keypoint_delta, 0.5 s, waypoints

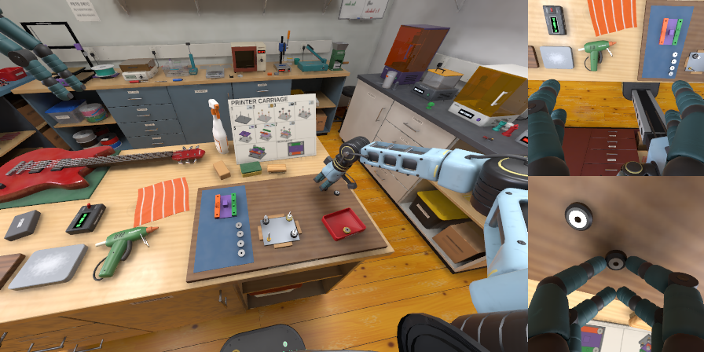R 241 536 488, -16 96 24, -82 0 -57, 19, tips 19 -17 131, 19 18 130, -19 8 127, -19 -8 127. L -372 98 282, 0 100 0, 98 0 17, 112, tips 19 66 131, 19 -66 131, -19 -66 131, -19 66 131. Base. Head -10 45. Camera 1449, 0 71 70, 100 0 0

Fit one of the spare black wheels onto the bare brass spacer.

R449421456488500491513500508t500506498i500490497m500500500r500500500 L500500499500499500500499500 B500500500
